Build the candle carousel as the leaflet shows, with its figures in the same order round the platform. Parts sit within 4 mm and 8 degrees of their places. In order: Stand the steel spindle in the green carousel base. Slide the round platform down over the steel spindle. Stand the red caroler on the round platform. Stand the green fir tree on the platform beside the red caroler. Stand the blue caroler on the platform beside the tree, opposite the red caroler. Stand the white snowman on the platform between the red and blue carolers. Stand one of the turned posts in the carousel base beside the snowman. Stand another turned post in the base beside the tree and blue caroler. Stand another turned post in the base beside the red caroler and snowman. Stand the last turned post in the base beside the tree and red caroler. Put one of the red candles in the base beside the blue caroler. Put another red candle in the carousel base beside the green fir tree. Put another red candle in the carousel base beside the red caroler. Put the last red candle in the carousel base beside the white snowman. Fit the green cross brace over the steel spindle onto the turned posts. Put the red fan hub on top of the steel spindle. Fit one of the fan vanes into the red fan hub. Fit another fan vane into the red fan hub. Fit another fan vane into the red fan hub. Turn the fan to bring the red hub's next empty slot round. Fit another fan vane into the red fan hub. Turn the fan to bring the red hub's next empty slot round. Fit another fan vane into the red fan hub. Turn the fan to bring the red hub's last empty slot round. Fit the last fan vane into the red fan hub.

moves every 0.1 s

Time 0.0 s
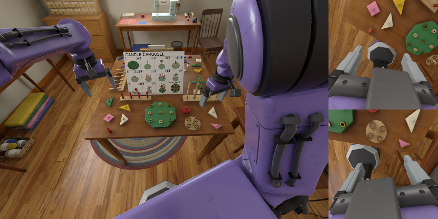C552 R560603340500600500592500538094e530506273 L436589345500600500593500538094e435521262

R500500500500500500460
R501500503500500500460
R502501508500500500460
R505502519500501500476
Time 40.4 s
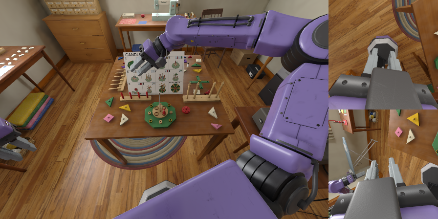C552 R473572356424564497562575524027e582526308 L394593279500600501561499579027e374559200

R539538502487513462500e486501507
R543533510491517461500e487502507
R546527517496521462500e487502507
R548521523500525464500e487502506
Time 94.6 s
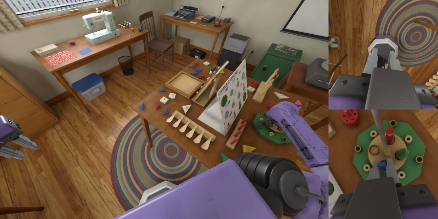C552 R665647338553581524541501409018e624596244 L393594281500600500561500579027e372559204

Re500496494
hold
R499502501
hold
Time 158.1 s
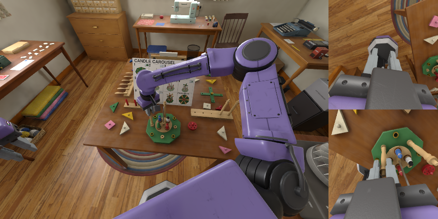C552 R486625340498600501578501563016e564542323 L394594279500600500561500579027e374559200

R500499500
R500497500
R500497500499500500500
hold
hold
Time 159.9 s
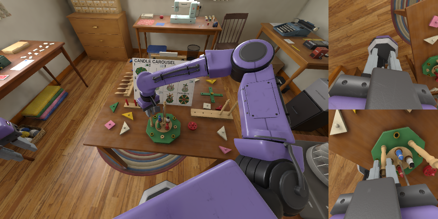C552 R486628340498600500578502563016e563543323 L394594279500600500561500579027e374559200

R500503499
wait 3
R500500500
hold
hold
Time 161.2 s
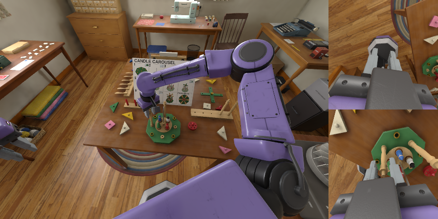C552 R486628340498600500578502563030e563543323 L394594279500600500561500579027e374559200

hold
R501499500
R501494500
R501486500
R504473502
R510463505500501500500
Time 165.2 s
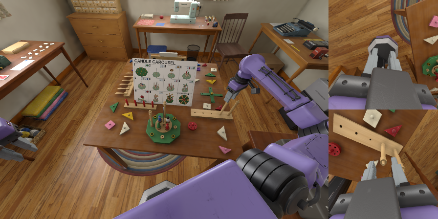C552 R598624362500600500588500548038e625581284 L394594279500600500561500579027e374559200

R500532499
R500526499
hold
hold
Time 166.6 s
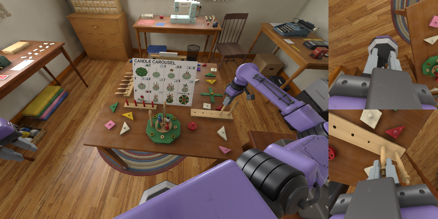C552 R598632362500600500588500548016e625582283 L394594279500600500561500579027e373559200

R499488500
R494483499
R487481498
R471483496
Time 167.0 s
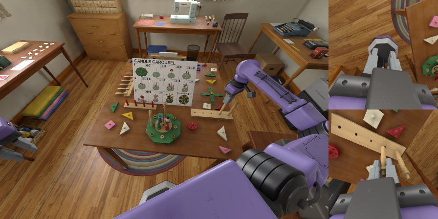C552 R595628361500600500588500548016e625581283 L394594279500600500561500579027e373559200

R455486495
R440490493
R431494491
R427497487
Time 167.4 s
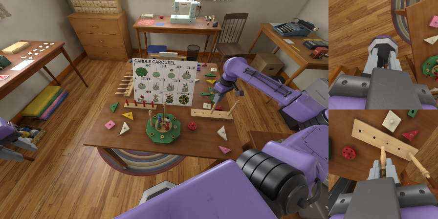C552 R580624360501600500588499548016e624574288 L394594279500600500561500579027e373559200

R427498483
R428498479
R429499475
R430499472
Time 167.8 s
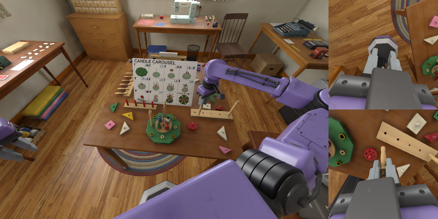C552 R555624354501600500588499548016e618562297 L394594279500600500561500579027e373559200

R430498469
R432498466
R434498465
R441499467
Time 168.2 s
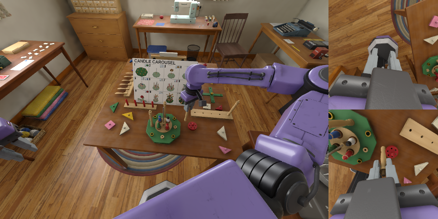C552 R536623345501600500588499548016e608550306 L394594279500600500561500579027e374559200

R450499471
R462499477e474485513
R474499484
R485500491
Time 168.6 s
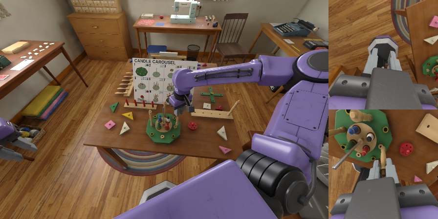C552 R523623337501600500588499548016e599543311 L394594279500600500561500579027e374559200

hold
hold
hold
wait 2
R500501500
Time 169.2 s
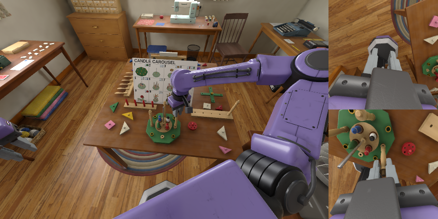C552 R521623336500600500588500548016e597543311 L394594279500600500561500579027e374559200

R500503500
R499505500
R499506500
R500506500
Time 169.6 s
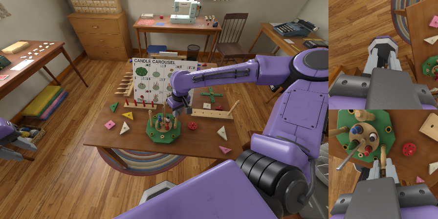C552 R521624336500600500588500548016e597543312 L394594279500600500561500579027e374559200

R500507500
R500507500
R500507500
R500507500
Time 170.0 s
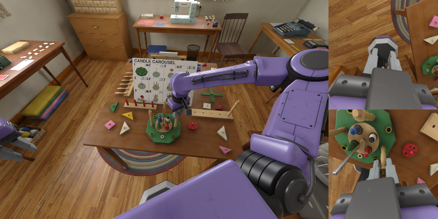C552 R521626336500600500588500548016e596544312 L394594279500600500561500579027e374559200

R500507500
R500506500
R500505499
R500504500
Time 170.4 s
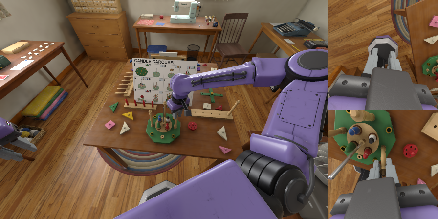C552 R521628336500600500588500548016e596544313 L394594279500600500561500579027e374559200

hold
R500500500
hold
hold
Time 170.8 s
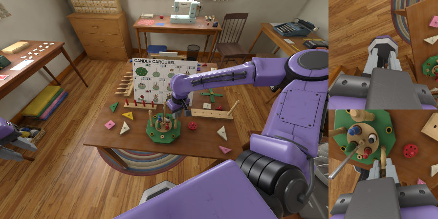C552 R521628336500600500588500548016e596544313 L394594279500600500561500579027e374559200

hold
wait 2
R500500500500500500514
hold
hold
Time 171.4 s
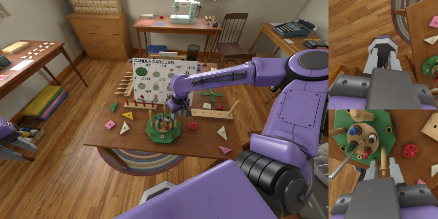C552 R521628336500600500588500548030e596544313 L394594279500600500561500579027e374559200

R500496500
R500490500
R505478501
R513466503
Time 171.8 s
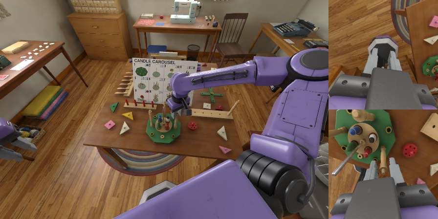C552 R521625336500600500588500548030e597543312 L394594279500600500561500579027e374559200

R527458507
R542456511e540511472
R555461514
R564470517
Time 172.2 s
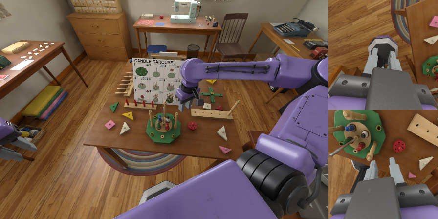C552 R532612339500600501588500548030e607545304 L394594279500600500561500579027e374559200

R568480518
R571490519499500499508e538558471
R571498519e530562474
R574504520
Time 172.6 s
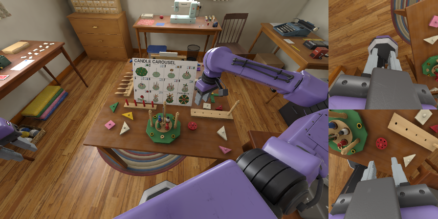C552 R553607345499600500587501549038e620561295 L394594279500600500561500579027e374559200

R575509520
R575512520500500499500
R574516519
R573518519e507530477
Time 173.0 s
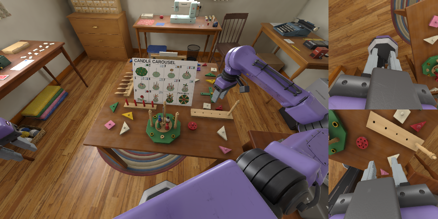C552 R575610351498600500587501549038e625578286 L394594279500600500561500579027e373559200

R573519519
R573519519
R568517518
R561516515
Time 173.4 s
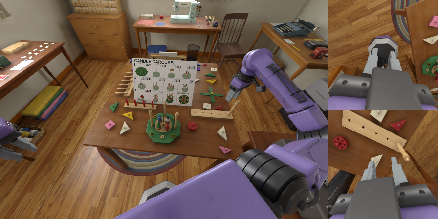C552 R597616357499600500587501549038e626584281 L394594279500600500561500579027e373559200

R548513512
R535510508
R522506505
hold
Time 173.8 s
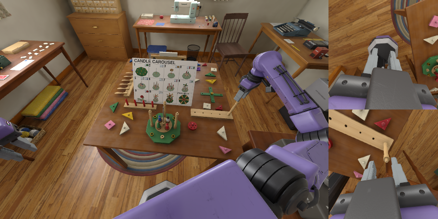C552 R610619360499600500587501549038e625586280 L394594279500600500561500579027e373559200

hold
hold
hold
R500501500
R500506500
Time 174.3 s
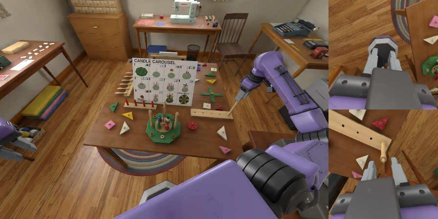C552 R611619360500600500587500549038e626586280 L394594279500600500561500579027e374559200

R500514500
R501524500
R501532500
R501532500
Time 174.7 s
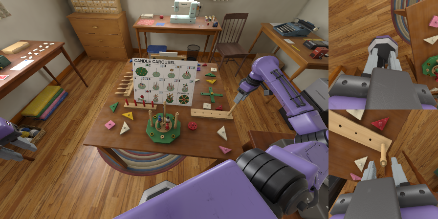C552 R611625360500600500587500549038e625588279 L394594279500600500561500579027e374559200

R500526500
R500515500
hold
hold
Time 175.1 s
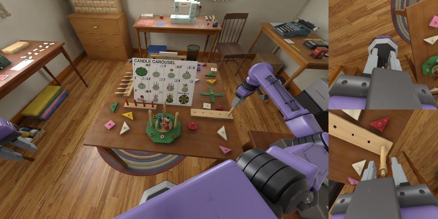C552 R611632360500600500587500549038e625590279 L394594279500600500561500579027e373559200

R500501500
hold
R500500500500500500471
R500500500
hold
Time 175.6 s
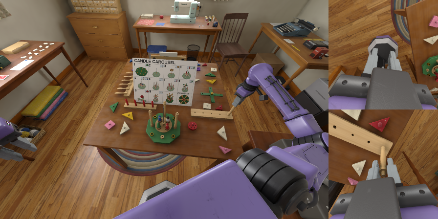C552 R611632360500600500587500549021e625590278 L394594279500600500561500579027e373559200

hold
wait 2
R500494500
R499488499
R495483497
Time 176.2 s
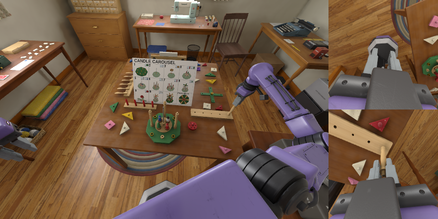C552 R611631360500600500587500549016e625590279 L394594279500600500561500579027e373559200

R487482494500499500500
R472484487500498500500
R458488480500497500500
R445491473500497500500
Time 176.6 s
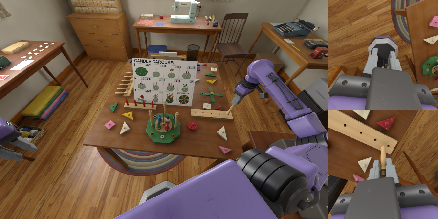C552 R605626357500600501587500550016e626589278 L394594279500600500561500579027e373559200

R438494469499497500500
R434496467
R432498466499498501500e500492505
R431499466499497501500e499489510
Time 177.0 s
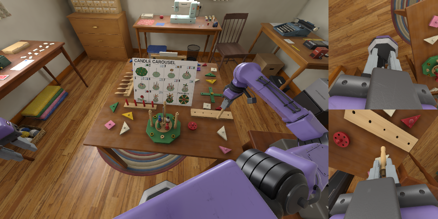C552 R588624349501600501585499552016e627587277 L394594279500600500561500579027e373559200

R431499466e498486515
R431499466500497501500
R431499466500497501500
R430499468500496501500
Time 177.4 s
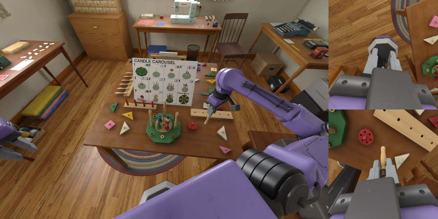C552 R564624338501600501584499555016e626581283 L394594279500600500561500579027e373559200

R430499469
R429499472499497501500
R429499474499497501500
R427499476499497501500
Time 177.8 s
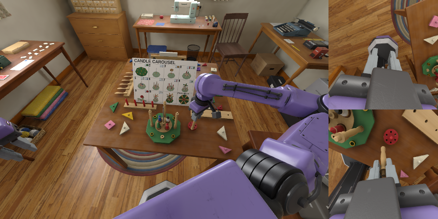C552 R542623329501600500582499558016e618562297 L394594279500600500561500579027e373559200

R427499478500497502500e440441546
R426500481500497502500e433452543
R427500483500496502500e430463538
R432500486e433474532
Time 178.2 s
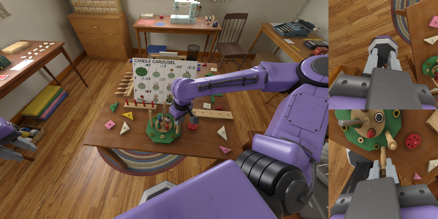C552 R522623324501600500580499560016e599545311 L394594279500600500561500579027e374559200

R440499490500497502500e440481524
R454500493
R468500496
R482500498500499501500
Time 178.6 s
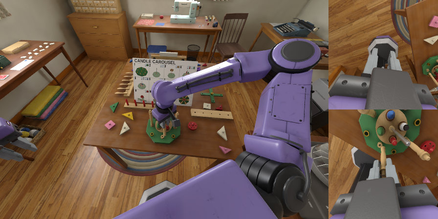C552 R505623321501600500578499562016e583540318 L394594279500600500561500579027e374559200

hold
hold
hold
hold
hold
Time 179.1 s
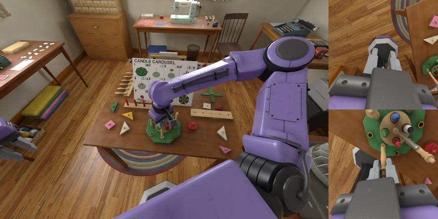C552 R501623321500600500578500563016e580539318 L394594279500600500561500579027e374559200

R500502500
R500504500
R500506500
R500507500
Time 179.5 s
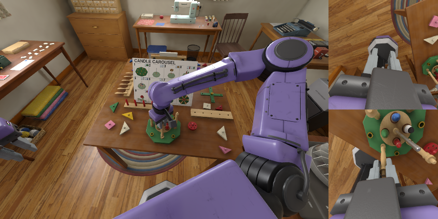C552 R501624321500600500578500563016e580540319 L394594279500600500561500579027e374559200

R500508500
R500508500
R500508500
R500508500
